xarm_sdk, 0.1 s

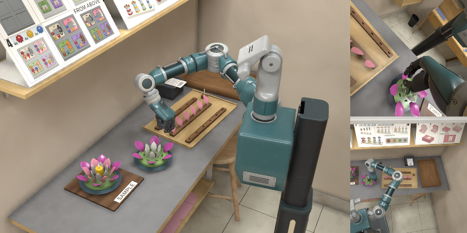R 463 -214 120, 15 2 -99, -99 4 -15, 9, tips 15 35 124, 24 59 126, 7 59 125, -10 41 66, -21 39 60. Base. Camera -10 1113 1125, 25 -79 -56, -95 -30 0
arm.set_servo_cartesian([462.6, -214.1, 120.3, -171.2, 1.3, -92.2])
arm.set_gripper_position(83)
arm.move_thumb(15.2, 34.7, 124.1)
arm.move_index(23.7, 59.1, 125.6)
arm.move_middle(6.6, 59.0, 125.0)
arm.move_ring(-9.7, 40.7, 65.6)
arm.move_little(-21.1, 38.8, 59.5)
base.move(0.0, 0.0, 0.0)

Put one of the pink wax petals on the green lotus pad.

arm.set_servo_cartesian([463.4, -224.2, 120.8, -170.1, 1.3, -102.1])
arm.set_gripper_position(82)
arm.move_thumb(15.2, 34.2, 124.1)
arm.move_index(23.6, 58.4, 124.9)
arm.move_middle(6.6, 59.1, 124.9)
arm.move_ring(-9.8, 40.8, 66.0)
arm.move_little(-20.7, 38.9, 59.6)
base.move(-0.1, 0.0, 0.0)
